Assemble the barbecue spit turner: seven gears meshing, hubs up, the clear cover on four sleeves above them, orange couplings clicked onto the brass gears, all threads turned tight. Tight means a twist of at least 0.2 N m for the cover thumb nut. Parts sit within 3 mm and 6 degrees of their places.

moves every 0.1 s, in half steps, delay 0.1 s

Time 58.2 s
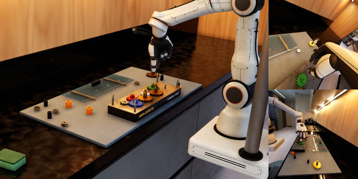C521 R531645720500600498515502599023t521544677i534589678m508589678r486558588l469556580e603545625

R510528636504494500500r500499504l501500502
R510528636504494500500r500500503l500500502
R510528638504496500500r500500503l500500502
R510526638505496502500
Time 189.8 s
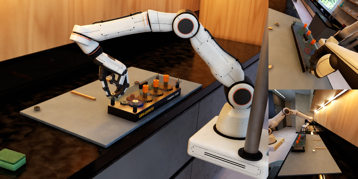C521 R482653645501600501600500497015t520548677i533585677m508584678r486561579l469560572e549572626

R504500505496592501500t502512497i499494498m500495498
R503500503496576501500t501503500i500499500m500499500
R503498503496546501500t500499500i500501500m500501500
R503500503499500503500t500499500i500502500m500501500
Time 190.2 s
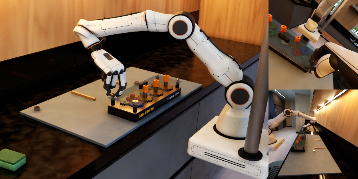C521 R483653646502600501579499439017t520547677i534586678m508585678r486561579l469560572e551572634

R503500501499458503500t500499500i500502500m500502500
R502500499499428503500t500498500i500503500m500502500
R502498499500410500500t501494499i500505500m500505499r500499502l500499502
R501498497502398499500t501495499i500504500m500505499r500495505l501496504
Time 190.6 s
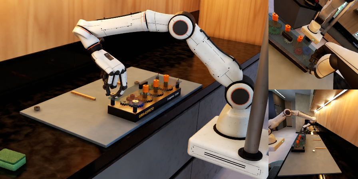C521 R482653646500600499596500471022t520545677i534589678m508588678r486561579l469559572e549572628

R501498497502392499500t501497500i500501501r500499507l500498506
R503496497502386499500m500501500r500499505l502497506
R506494498504388499500i500499500r500502507l501499508
R506496498503388501500
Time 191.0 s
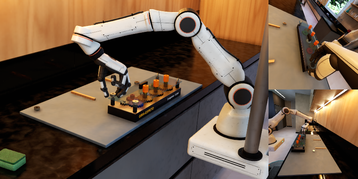C521 R482653646500600499587500550030t521541677i534591678m508592677r486559586l470556579e559563618

R504496499503388501500t501500500i500501500r500500503
R504496499503388501500r500499502
R504496499503394501500
R506496498501396502500r500499502
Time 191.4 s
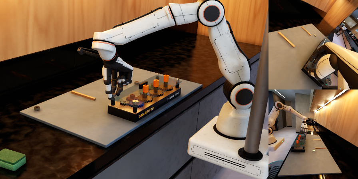C521 R483654646501600500521500598030t521541677i534592678m508592677r486559591l470555584e580551615

R506494498499402503500t500501500i500499500m501501501r500499502l500500501
R506494500500406504500t500506500i500494500m501496501
R504496500500408504500
R506496500500416504500t500505500i500494500m500494500
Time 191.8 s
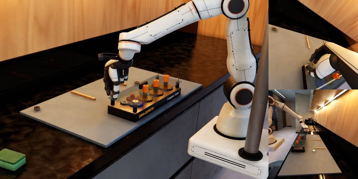C521 R483654645501600500450501587024t522544677i534589678m509591678r486557594l469555585e599545616

R505496502500430504500t500502499i500498499m499498499
R503496503500460504500t500507498i499495498m499496498r500500498l501501498
R503496501499504503500t501513496i498492497m500494497r500500496l501501496
R503498501499544503500t501517495i498491497m500493497r500500496
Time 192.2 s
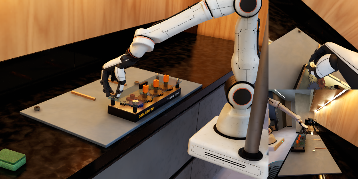C521 R483653645501600500420500560018t522547676i534586678m509587677r486557593l470556584e605545617

R501498502501572502500r500500496l501501496
R499496503500586500500r500500496l501501496
R498496501500594500500r500500496
R499496503501598497500r500501496l500501497
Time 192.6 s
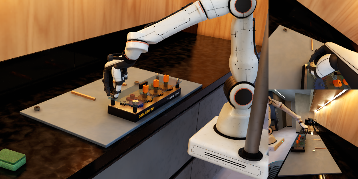C521 R483653645499600500462500593016t521548676i534586678m509586677r486558587l470557579e593547616

R499496503501602497500r499501496l500501497
R499496503499604498500
R501496504499608498500t502516495r499501496l500501497
R501496504499610496500
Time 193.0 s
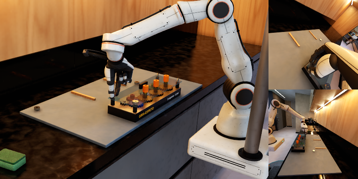C521 R483653645498600501538500592016t521548676i534585678m509586677r486558583l470558575e571555615

R501498504499612496500l500501497
R501498504497612499500r500502498
R503496503497612499500
R503496503496612500500
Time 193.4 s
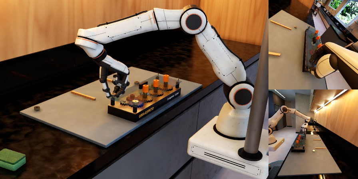C521 R482653645500600502594499534016t520548676i534585678m509586677r486560580l469559572e553568621

R503498503496610501500
R503496503496600501500
R503496503496588501500t502509498i499496499m500496499
R503496501496568501500t500501500i500499500m500499500
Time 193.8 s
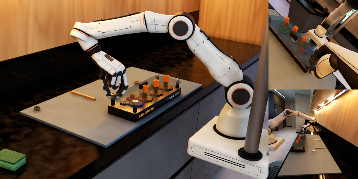C521 R483654646501600502590500457016t520548676i534585678m509586677r486560579l469559572e549573632

R503494501497546503500t500499500i500501500m500501500
R503496501497522503500t500499500i500502500m500502500
Rt501498500i500502500m500502500
Rt501497500i500503500m500502500
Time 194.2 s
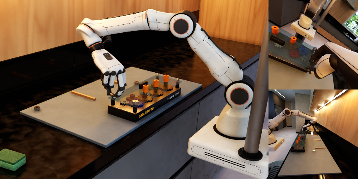C521 R483653646501600501574499433020t520546676i534587678m509588677r486560579l469559572e551572634

Rt500497500i500503500m500502500
Rt500497500r500499501l500499501
R503498501500498500500m500501500r500500505l501498505
R503498501500480500500i500501500m500501500r500498505l500498504
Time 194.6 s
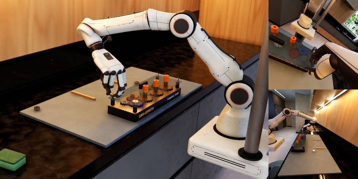C521 R483653646501600500575500434026t520543676i534590678m509590678r486560580l469559572e551572634

R502498499500458500500t501499500m500501500r500498510l501498508
R503498497500434500500i500501500l500499505
R503500497500416500500r500499506l501500505
R501500497502400499500r500500503l501500502
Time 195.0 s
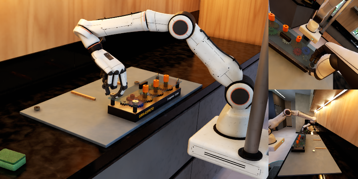C521 R483653646500600500594500465028t521542676i534591678m509591678r486557590l469556581e549572629

R501498497502392499500r500500503l501500502
R503498497502388499500l500500502
R506498498504384499500l500499502
R504496499504388499500
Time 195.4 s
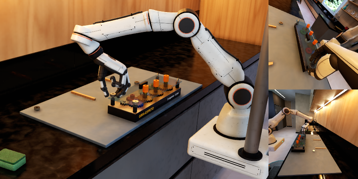C521 R482654646500600499590501544028t521541676i534591678m509591678r486557593l469556583e558563618

R504496499503390501500l501499501
R504496499503388501500
R506496498503388501500
R506496498501396502500
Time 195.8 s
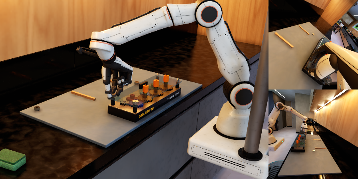C521 R483653646501600500528500596028t521541676i534591678m509591678r486557594l470555584e578552615

R506496498501398502500
R504496499501402502500t500504500i500496500m500496500
R504498499500406504500t500505500
R506498500500410504500i500495500m500496500
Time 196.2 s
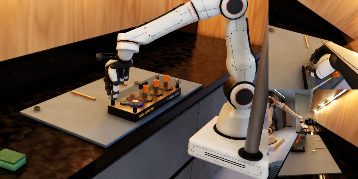C521 R483654645502600500454500589025t521543676i534590678m509589678r486557594l470555584e598546616

R507496502499426503500t500501500i500499500m500500501
R505496502499448503500t500503499i499499499m500499499r500500499l500500499
R503496501500492504500t501509497i499495498m500496498r500500496l500501497
R500498500500534504500t501515495i498492497m500493496l501500496
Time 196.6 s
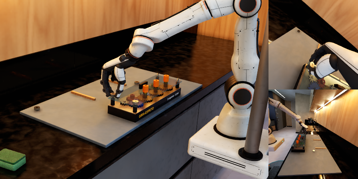C521 R484653645501600501419501559020t522546676i534588678m509587677r486557593l470555584e606545617

R500498500499564503500i499492498m500494498r500500496l501501496
R498496501500584500500t502513496i499492498m500494498r500500496l501501496
R498496501502592499500r500500496
R498498501502596499500t502514496m499494498r500501496l500501497
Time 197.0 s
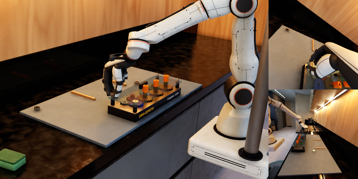C521 R483653645500600500458500591016t521548675i534586677m509585677r486557588l470557579e594546616

R498498501499600498500r500501496l500501497
R499496503499602498500
R499498503499608498500t503515496r499501496l500501497
R499498503499610498500
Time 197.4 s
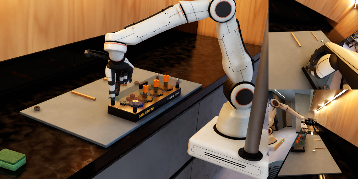C521 R483653645499600501531500595016t520548676i534585677m508585677r486558583l470558575e573554615

R500498504499614496500
R500498504497612497500r500502498l500501498
R500498504497614499500
R501498504498614501500
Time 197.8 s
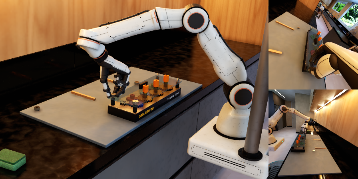C521 R482653645500600501592500539016t520548676i534585677m508585677r486560580l469559573e553567621

R502498506498610501500
R504498505496602501500
R504496505496594501500t503510497i499495499m500496498
R503496503496576501500t501503500i500499500m500499500
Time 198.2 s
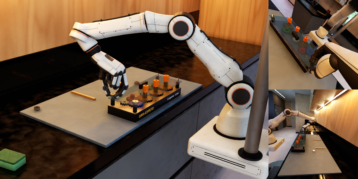C521 R482653646501600502592500462016t520548676i534586677m508585677r486560580l469560572e549573631

R503496503496550501500t500499500i500501500m500501500
R503496503497506503500t500499500i500501500m500501500
R503498501499462503500t500498500i500502500m500502500
R502498499498430501500t500498500i500503500m500502500
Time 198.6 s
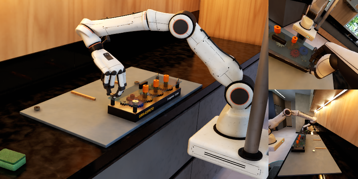C521 R483653646501600500582500443020t520546676i534587678m508587677r486560580l469560572e550572632

R501500497500412500500t500497500i500503500m500503500
R501500497502400499500
R503498497502390499500r500500501l500500501
R504498499502386499500t501499500i500501500r500497504l500499502
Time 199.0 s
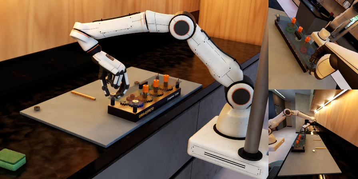C521 R482653646500600500600500507026t520543676i534590678m508590677r486560580l469560572e552569623

R504498499502386499500t501498500m500501500r500497509l501497507
R503496497502388499500m501501500r500499506l502495507
R503496497503388501500i500501500r500499504l501498507
R506496498503390501500r500500503l500500504
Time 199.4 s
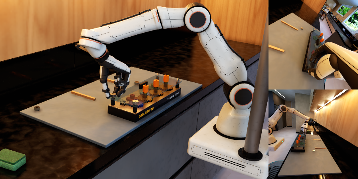C521 R482653646501600499560500580028t521541676i534591678m509591678r486558587l470555579e568556615

R506496498503394501500l500501504
R504496499501394502500r500500503
R506498498501398502500r500500503
R506498500500404504500t500504500i500496500m500496500r500500503l501499501
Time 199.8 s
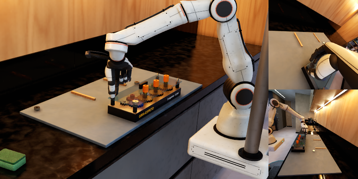C521 R483653645501600500485500599029t521541676i534592678m509591678r486557591l469556584e590547615

R506498500500406504500
R504496500499414503500i500495500m500496500
R504496500499430503500t500503500i500496500m500496500
R503496501500450504500t500500501i499500500m500501500
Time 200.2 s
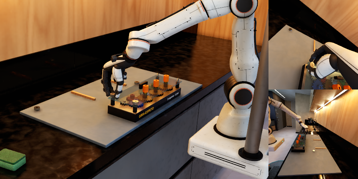C521 R483654645502600501427501568021t521545676i534587678m509588678r486557593l470555584e604545617

R503496503500474504500t501503499i499498499m500498499r500500499
Rt501510497i499495498m499496498r500500496l500501497
Rt502516495i499492498m499492497l501501496
Rt501511497i499494498m500495498r500500496
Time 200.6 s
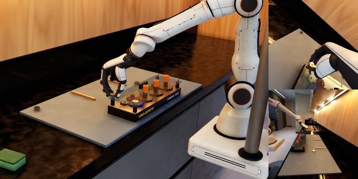C521 R483653645500600501416500555017t522547676i534587678m509586677r486557591l470556583e607545617

R502498499498508501500t501509498m500496499r500500496l501501496
R502498499498526501500r500500496
R500498500500548500500t501510497i499494498r499501496l500501497
R500498500500570500500t501511497i499493499m500494498r499501496l500501497
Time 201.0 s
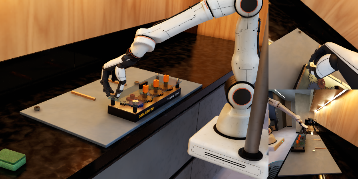C521 R483653645500600500424500565017t521548676i534586677m509586677r486557586l470557578e604545617

R500498500500586500500t502514496i499492498r500501496l500501497
R498498501502592499500m500493497r500501496l500501497
R498498501501596497500t502516495i498491497m499492497l500501497
R498498501501602497500r499502498
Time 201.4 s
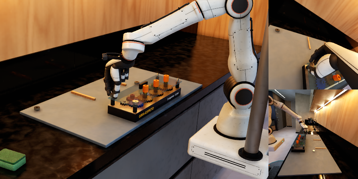C521 R483653645499600500478500597016t521547676i534585678m509585677r486558581l469558574e589548615

R499498503499606498500
R499498503499606496500
R499498503499610496500r500502499l500501499
R499498503499614498500
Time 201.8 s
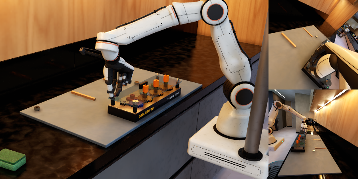C521 R483653645499600501554500584016t520547676i533585678m508584677r486560580l469559573e565558616

R501498504497614499500
R501498504497614499500t503515496i499492498
R501498504497612499500
R501498504498608501500
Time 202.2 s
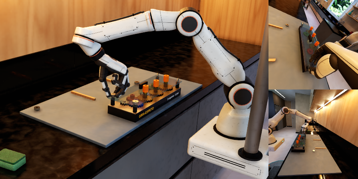C521 R482653645500600502599499515016t520548676i534585678m508585677r486561579l468560572e550570624

R501498504496602501500t503513496i499493497m500494497
R503496503496590501500t502508498i499496498m500496498
R503496503496572501500t500501500i500499500m500499500
R503496503497542503500t500499500i500501500m500501500
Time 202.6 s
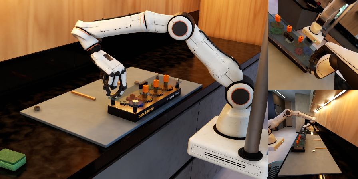C521 R483653646502600501584499446016t520548676i534585678m508585677r486561579l468560572e550573633

R503496503497496503500t500499500i500501500m500501500
R503498501499456503500t500498500i500502500m500501500
R502500499500426500500t500497500i500503500m500502500
R501500497500408500500t501496500i500505500m500504500r500498503l501498503
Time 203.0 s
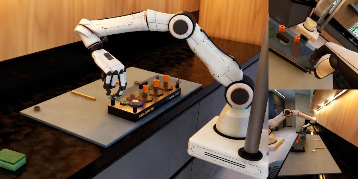C521 R483653646500600500590500455021t520545676i534588678m508587678r486561579l468560572e549572630

R501500497500396500500m500505500r500496505l500499505
R504498499502390499500t501498500r500497509l501498505
R504496499504388499500m501501500r500499506l501498508
R503496497504386499500r500500504
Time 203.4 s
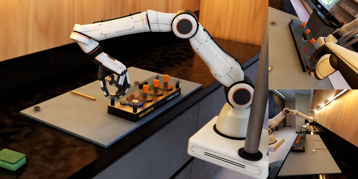C521 R482654646500600499595500532029t521542676i534592678m508593678r486557586l469558577e555565620

R505496496502388499500r500500503l500500504
R506496498502388499500r500500503l500500502
R506496498503388501500r500500503l501500502
R506496498501392502500r500500503
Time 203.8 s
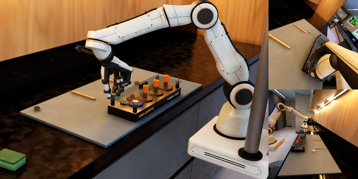C521 R483653646501600500539500592029t521542676i534592678m509592678r486558591l469557583e575553615

R506496498501398502500l501499501
R504498500501402502500t501500500i500499500m500499500r500500502
R506498500501406502500t501504500i500495500m500495500
R506498500499408503500
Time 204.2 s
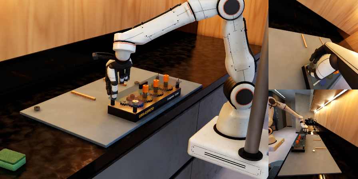C521 R483654645502600500464500593028t521542676i534592678m509591678r486557593l470556584e595546616

R506496500500416504500i499495500m500495500
R505496502500432504500t500503500i499497500m500497500
R503496503500466504500t500501499m500498499
R503498501499508503500t500507498i499495498m499496498r500500497l500500497
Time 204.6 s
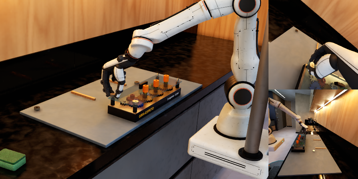C521 R483653645501600501420500560020t522546676i534587678m509587678r486557594l470556584e606545617

R502498499498546501500t501514496i499493497m499494497r500500496l501500496
R500498500498574501500t501515496i499492497m499493497r500500496
R500498500501590502500t502514496i499491497m500492497r500500496l501501496
R498496501502594499500r500500496
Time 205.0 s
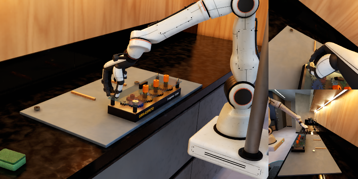C521 R483653645500600499449500586016t521548676i534586678m508585677r486557590l470556581e597546616

R498498501501596497500r500500496l501501497
R498498501501600497500t502515496i498492498m500494498r500501496l500501497
R499498503501606497500r500501496l500501497
R499498503499606498500
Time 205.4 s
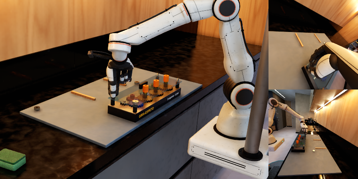C521 R483653645499600501521500598016t521548676i534585678m509585677r486558585l470557576e576553614

R499498503499610498500r499501496l500501497
R500498504499612498500t503514496i499493498
R500498504497614499500t503513496i499494498m500495498r499501497l500501498
R501498504497612499500t504512497r500502498l500501499
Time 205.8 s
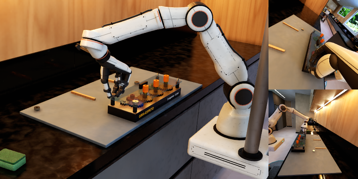C521 R483653645500600502586499551016t520548676i534585678m509585678r486559581l469558573e556565619

R502498506497614499500t504511497m500495498
R502498506498606501500m500496498r500502499
R502498506496598501500t503510497i498494498
R504496505496586501500t501505499i499497499m500498499
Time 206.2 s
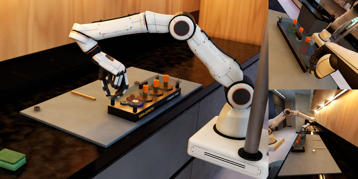C521 R482653645501600502596500472016t521548676i534585678m509585678r486560579l469559572e549573630

R504496505496570501500t500499500i500499500m500499500r500499500
R503496503499544503500i500501500m500501500
R503496503499520503500t501498500i500502500m500501500
Rt501498500i500502500m500502500
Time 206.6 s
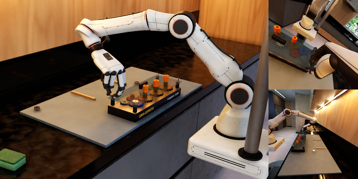C521 R483653646501600501575500434020t520546676i534587678m509587678r486560580l469559572e551572634

Rt500497500i500503500m500502500
Rt500497500i500504500m500504500
Ri500503500m500503499
R504498500498494501500r500500501l500500501
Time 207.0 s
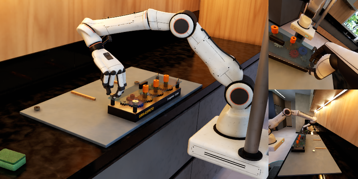C521 R483653646501600500575500434026t521543676i534591678m509590678r486560580l469559572e551571634

R504498499498476501500m500501500r500499502l500499502
R502498499500454500500r500498508l501497507
R501500497502430499500t500499501r500498506l501498505
R501500497502412499500r500499505l501498507
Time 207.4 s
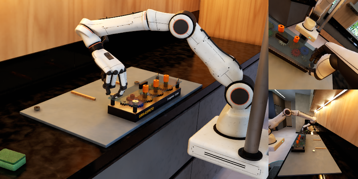C521 R483653646500600500588500453028t521542676i534591678m509592678r486558585l469557577e550572631

R501500497502398499500r500500503l501499506
R503498497502390499500t501500500r500500503
R503498497504386499500r500500503
R504498499504388499500r500500503l500500502
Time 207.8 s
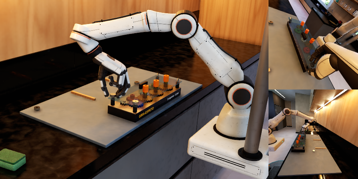C521 R482653645500600499596501528029t521541677i534591678m509592678r486557589l470556583e555566620

R504496499502388499500r500500503l500500501
R504496499503386501500r499500503
R506496498503390501500
R505496496503392501500r500500501
